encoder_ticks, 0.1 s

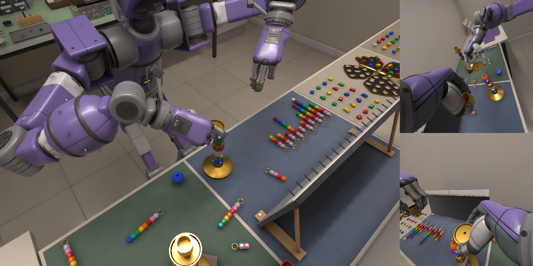R joints 102 55 -54 125 78 -57 73, 482 -38 229, -12 70 -71, 98 18 0, 32, tips 15 13 124, 15 77 125, 6 44 65, -10 41 58. L joints 141 56 -79 110 110 -74 -2, 471 129 286, 0 0 -100, -51 86 0, 22, tips 14 -27 124, 23 -64 125, 7 -64 125, -11 -43 56. Torso joints 342. Base. Camera 797 -315 666, -54 40 -74, 62 78 -3
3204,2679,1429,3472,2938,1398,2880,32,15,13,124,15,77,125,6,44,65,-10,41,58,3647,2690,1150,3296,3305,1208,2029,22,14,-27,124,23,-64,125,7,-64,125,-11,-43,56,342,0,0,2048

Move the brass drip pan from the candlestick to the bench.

3147,2722,1406,3445,2946,1470,2798,17,15,25,123,16,65,123,6,44,64,-10,42,56,3647,2691,1150,3296,3305,1209,2028,7,15,-37,122,22,-60,123,7,-60,123,-11,-43,56,342,0,0,2048
